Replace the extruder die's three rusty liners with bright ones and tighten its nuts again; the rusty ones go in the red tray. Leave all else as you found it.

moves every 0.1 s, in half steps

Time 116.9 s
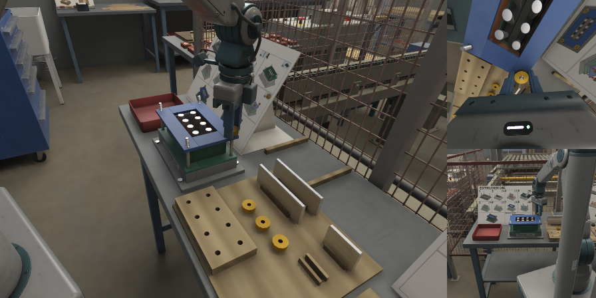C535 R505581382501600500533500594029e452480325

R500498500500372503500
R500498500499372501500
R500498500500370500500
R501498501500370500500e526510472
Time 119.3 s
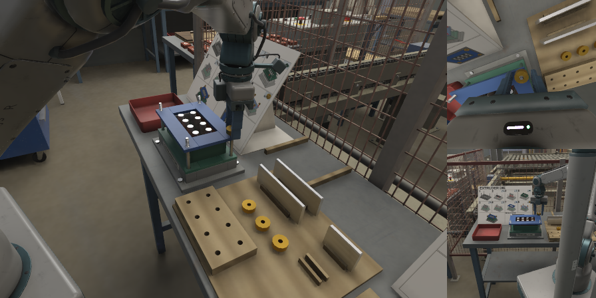C535 R506581382500600500512500401039e477496302

R497500500500626500500
R499500499500628500500e467470523
R500500500499628499500
R500500500499628499500
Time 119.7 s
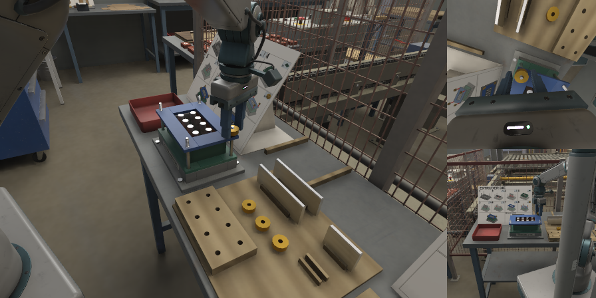C535 R506581382500600500431500428039e470490307

R500500500499626499500
R499500499500626500500e471480525
R500500500500626500500
R500500500500628500500
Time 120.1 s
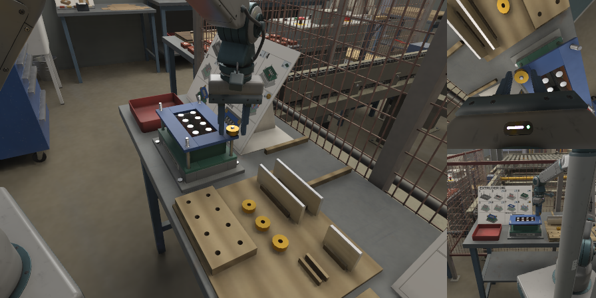C535 R506581382500600500400500506039e464485313

R500500500499628499500
R500500500500628500500e474488522
R500500500500626500500
R500500500500626500500
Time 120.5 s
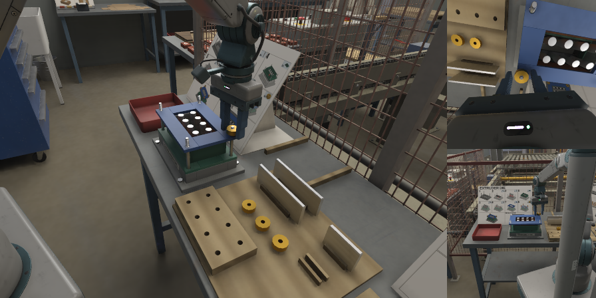C535 R506581382500600500441500581039e459483318

R500498500499626499500
R500498500499628499500e478492521
R500500500500628500500
R500500500500628500500
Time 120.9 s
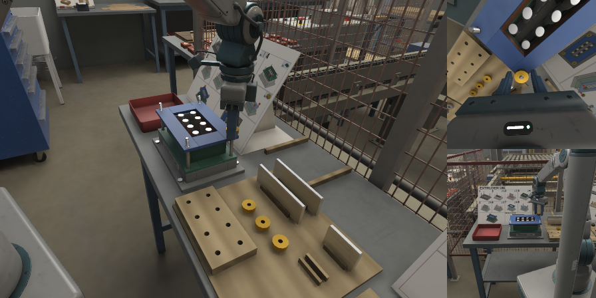C535 R506581382500600500525500597039e454481323

R500500500500626500500
R500500500499626499500
R500500500500626500500
R500500500500628500500e484498518
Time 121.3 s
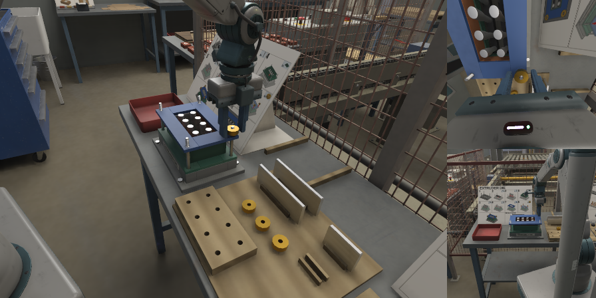C535 R506581382500600500590500543039e450480328

R500500500500628500500
R500500500499628499500
R499500501499618499500
R499500499500578500500
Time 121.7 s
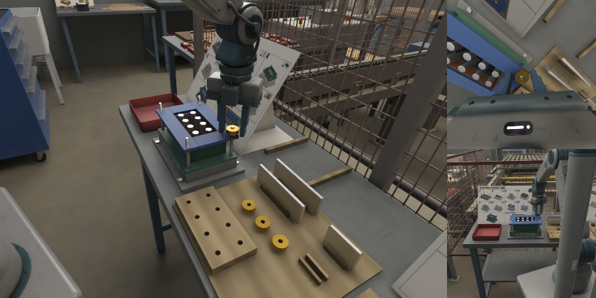C535 R505581382500600500592499462039e446480332

hold
R501500499500506500500
hold
hold
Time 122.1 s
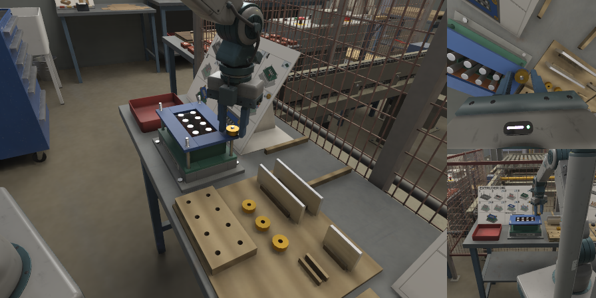C535 R505581382500600500590500456039e445480332

hold
R500500500500450500479
R500500500500402500500
R499498499500374500500e522500474
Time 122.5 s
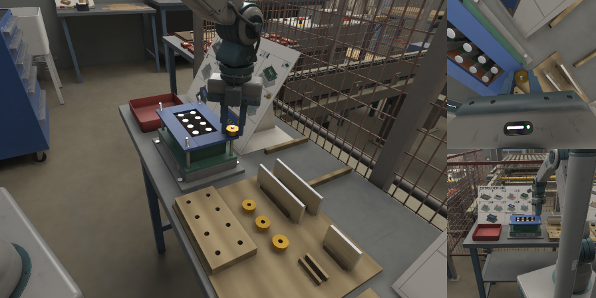C535 R506581382501600500600499496027e447480331

R499498499500374500500
R500498500501372501500
R500498500501372501500
R500498500501372501500
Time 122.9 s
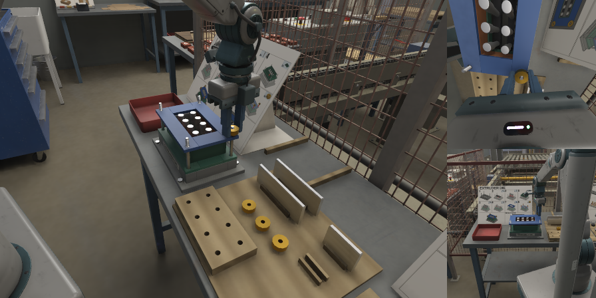C535 R505581382501600500567500575027e451480327

R500498500501374501500
R500498500500374500500e525506474
R500498500500372500500
R500498500500372500500
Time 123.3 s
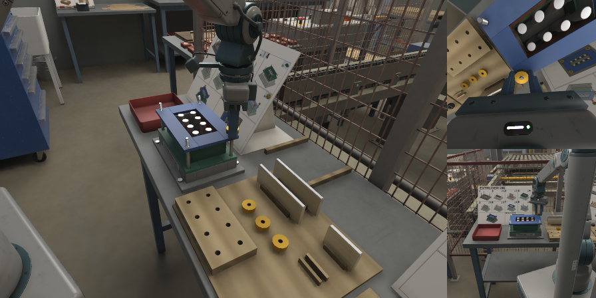C535 R505581382501600500485500599027e455481322

R500498500501372501500
R501498501500372503500
R501498501499372501500
R501498501500374500500e529514472
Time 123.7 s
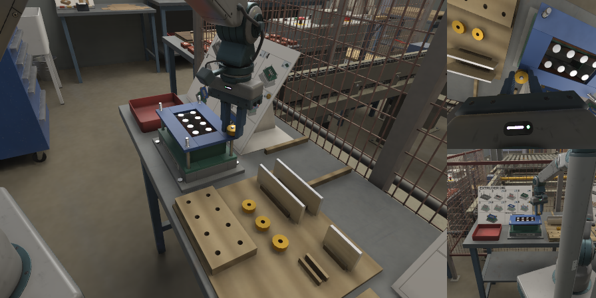C535 R505581381500600500414501552027e459483318

R501498501501374501500
R501498501501372501500
R501498501501372501500
R500498503501372501500e533520471
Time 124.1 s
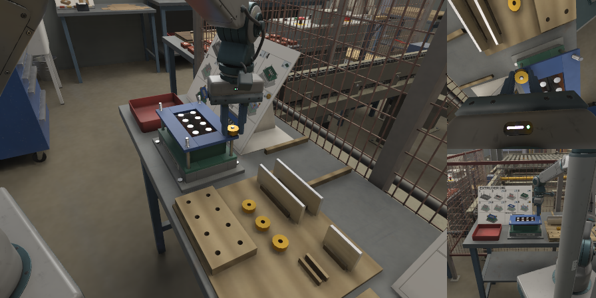C535 R506581381501600500405501467027e465486312

R499498501501374501500
R499498501501372501500
R499498501501372501500
R499498501500372503500e539534471
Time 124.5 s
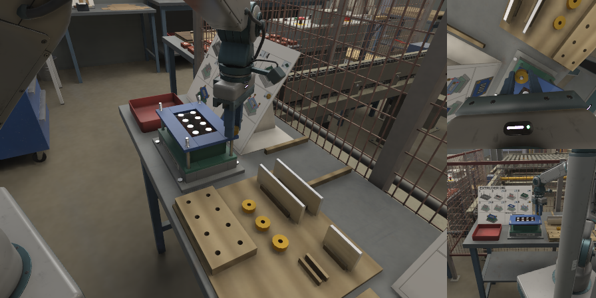C535 R506581382501600500465500406027e471490307

R499498501499374501500
R499498501499374501500
R500498500499380501500
R500498500499420501500e525526482
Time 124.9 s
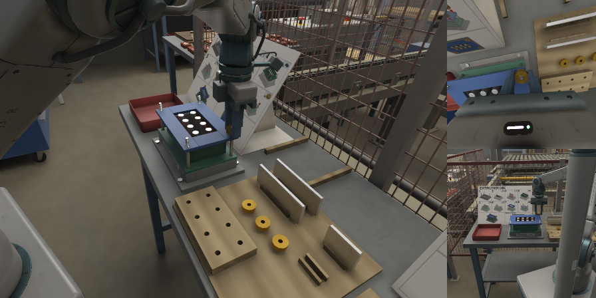C535 R506581382501600500546499411027e478497302

hold
hold
R499498499500500500500
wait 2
R499498499500548500514
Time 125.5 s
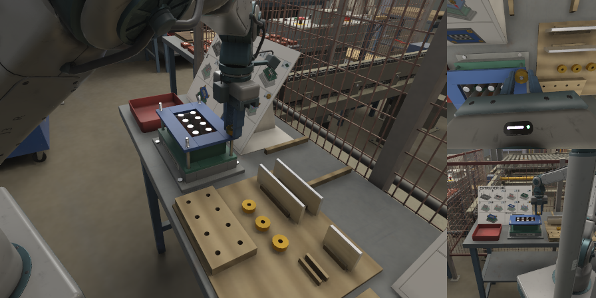C535 R506581382501600500551499414027e480498301

R499498499500598500512
R499498499500626500500
R499500501500628500500e468470525
R500500500500628500500
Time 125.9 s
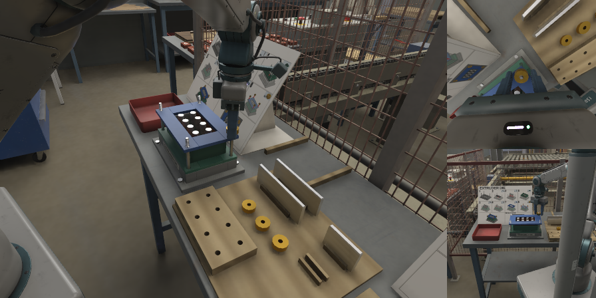C535 R505580382501600500479500402039e474492305

R500500500500628500500
R500498500500626500500
R500500500500626500500
R500500500500626500500e471480525
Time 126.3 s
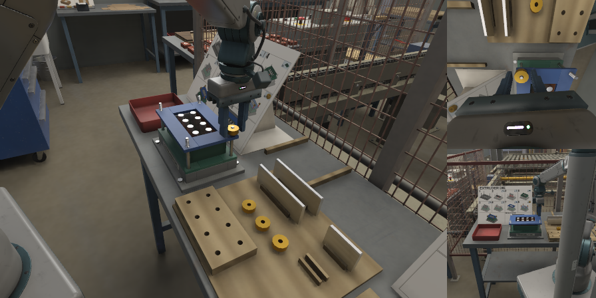C535 R506580382500600500411500453039e467487310

R500500500499628499500
R500500500499628499500
R500500500500628500500
R500500500500626500500e477490522
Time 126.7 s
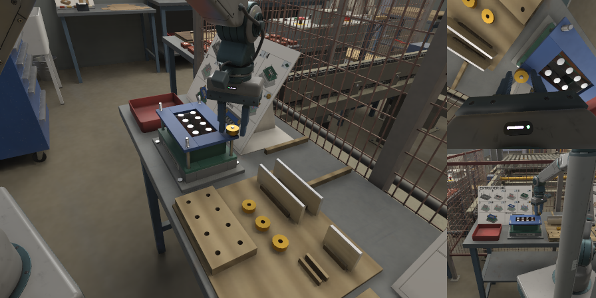C535 R506580382500600500408501539039e461483316

R500498500500626500500
R500500500500626500500
R499500501500628500500
R499500499500628500500
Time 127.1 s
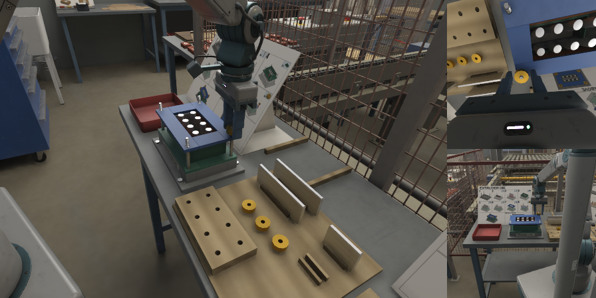C535 R505580382500600500471500596039e456481321

R500500500499628499500e481494521
R500500500499626499500
R500500500500626500500
R500500500500626500500
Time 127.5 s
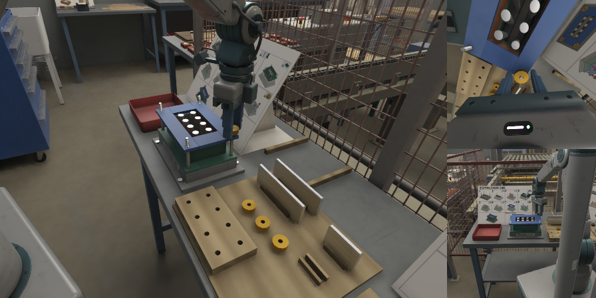C535 R506580382500600500555500584039e452480325

R500500500500628500500
R500500500500628500500
R500500500500628500500
R500498500499626499500e484500518
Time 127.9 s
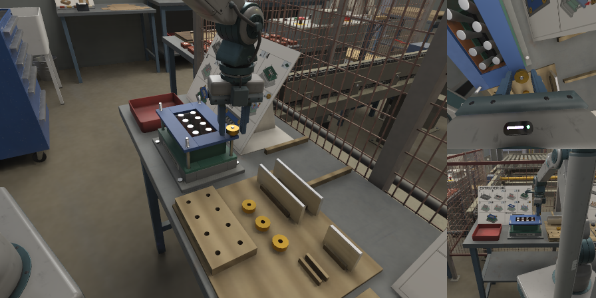C535 R505580382500600500599500511039e448480330

R500498500499618499500
R500500500500578500500
R500500500500534500500
hold
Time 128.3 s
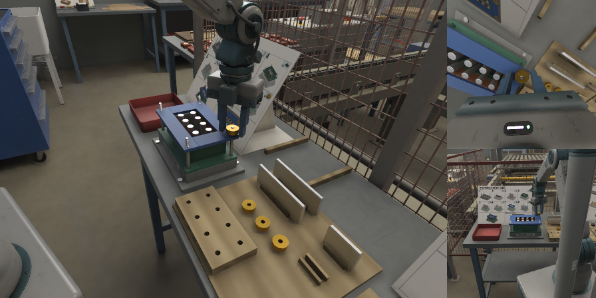C535 R505580382500600500590500456039e446480332

hold
hold
R500500497500450500479
R499500499500402500500
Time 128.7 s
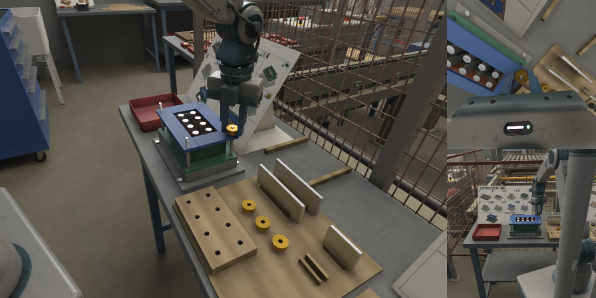C535 R506580382501600500597499475027e446480332

R500500500500374500500
R500500500501372501500
R500500500501372501500e523502475
R500500500500372500500
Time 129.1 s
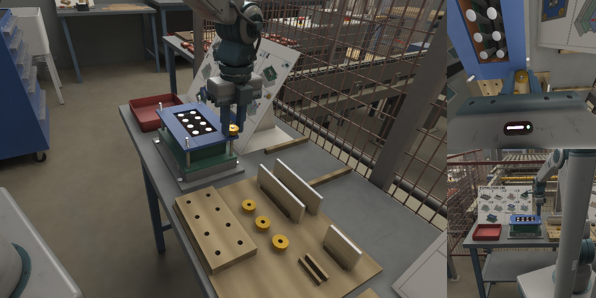C535 R505580382501600500581499558027e449480328

R500500500500374500500
R500500500501374501500
R500500500501372501500e525506474
R500500500500372500500
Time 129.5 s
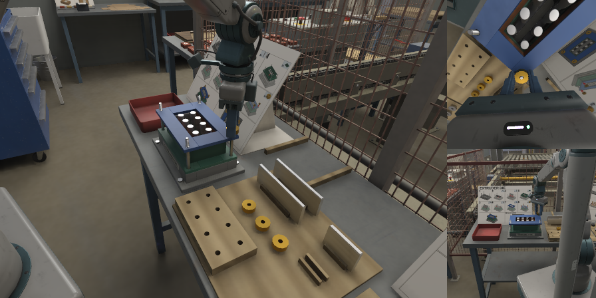C535 R505580382501600500507500600027e453480323

R500500500500372500500
R500500500500372500500
R500500500500372500500e528512474
R500498500499374501500
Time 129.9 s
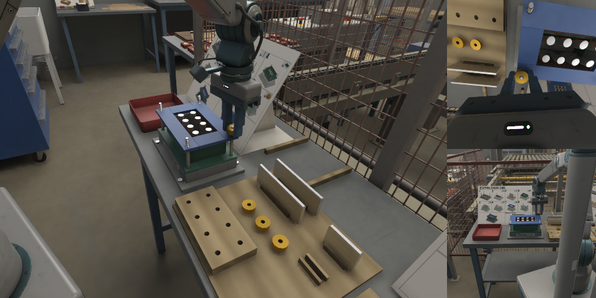C535 R505580381501600500428500569027e458482318

R500498500499374501500
R501498501500372500500
R501498501500372500500
R500498500500372500500e533518471
